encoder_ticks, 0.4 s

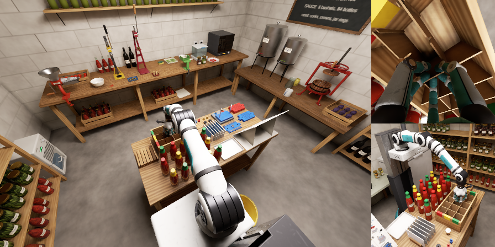R joints 9 77 49 3 56 80, 748 -96 110, -3 6 -100, -1 -100 -5, 23, tips 0 -21 145, 16 -3 146, 10 15 146, -10 15 146, -17 -3 146. Torso joints 862. Base. Camera 15 148 1010, 61 -33 -72, -47 -88 0
2150,2926,2605,2087,2688,2955,23,0,-21,145,16,-3,146,10,15,146,-10,15,146,-17,-3,146,862,0,0,2048

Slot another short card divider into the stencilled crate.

2150,2913,2616,2087,2692,2956,24,0,-22,147,20,-5,147,11,15,147,-11,15,147,-21,-6,147,862,0,0,2048
